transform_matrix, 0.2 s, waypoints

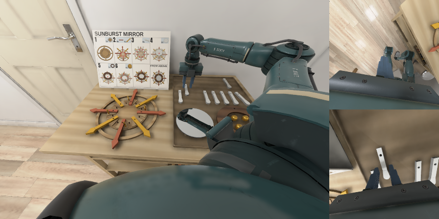R 436 -469 842, 1 0 -100, -65 -76 -1, 28. L 328 247 975, -2 -1 -100, -3 -100 1, 0. Base. Head -37 46. Camera 94 -49 1189, 56 -42 -72, -61 -80 0
right matrix: 0.764 -0.645 0.009 0.436 -0.645 -0.764 0.005 -0.469 0.004 -0.010 -1.000 0.842; gripper: 0.028
left matrix: 1.000 -0.025 -0.015 0.328 -0.026 -1.000 -0.013 0.247 -0.015 0.013 -1.000 0.975; gripper: 0.000
base: 0.000 0.000 0.000
head: -0.650 0.799

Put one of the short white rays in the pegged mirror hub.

right matrix: 0.770 -0.638 0.005 0.435 -0.638 -0.770 0.007 -0.469 0.000 -0.009 -1.000 0.832
